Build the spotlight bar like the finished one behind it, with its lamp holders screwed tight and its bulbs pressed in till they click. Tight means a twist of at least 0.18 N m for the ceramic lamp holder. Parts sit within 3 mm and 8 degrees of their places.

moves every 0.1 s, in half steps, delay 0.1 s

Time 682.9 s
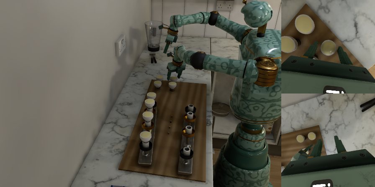C530 R538678691471595505520501598041e620629720 L551713664488595528593501537066e573645579

Le500502497
hold
hold
L503500500500500500460
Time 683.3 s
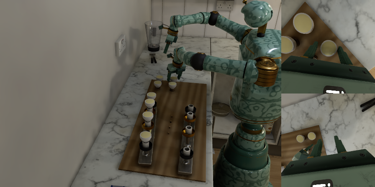C530 R538678691471596505520501598041e620629720 L551715664488595528593501536066e573646579

L501500499501500499460
L500500500500500500460
L500500500500500500490
L501500499500500500490
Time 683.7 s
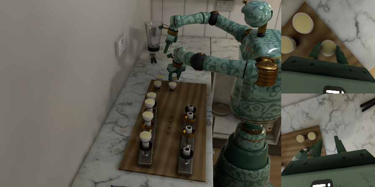C530 R538678691471596505520501598041e620629720 L551715664488595528593501536048e573646579

L501500499500500500490
hold
R501498499
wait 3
L500474500
